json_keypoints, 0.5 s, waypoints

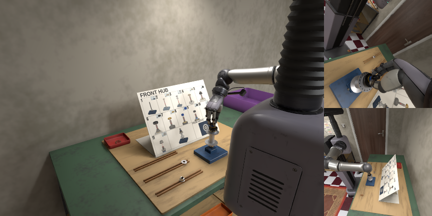R 393 -361 171, 0 -1 -100, -6 100 -1, 10, tips 12 28 104, 20 50 105, 5 52 106, -8 34 49. Base. Camera -14 341 549, 67 -65 -37, -70 -72 -1
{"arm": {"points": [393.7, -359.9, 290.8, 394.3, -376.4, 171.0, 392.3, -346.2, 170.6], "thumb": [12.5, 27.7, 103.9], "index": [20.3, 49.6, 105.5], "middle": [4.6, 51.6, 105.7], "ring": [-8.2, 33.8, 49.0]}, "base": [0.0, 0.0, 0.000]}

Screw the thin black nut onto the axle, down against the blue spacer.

{"arm": {"points": [394.6, -358.9, 290.1, 384.9, -363.2, 170.2, 403.4, -355.6, 170.1], "thumb": [14.2, 38.6, 99.9], "index": [19.2, 41.9, 102.9], "middle": [4.6, 41.6, 101.7], "ring": [-8.2, 35.8, 46.7]}, "base": [-0.1, 0.0, 0.000]}
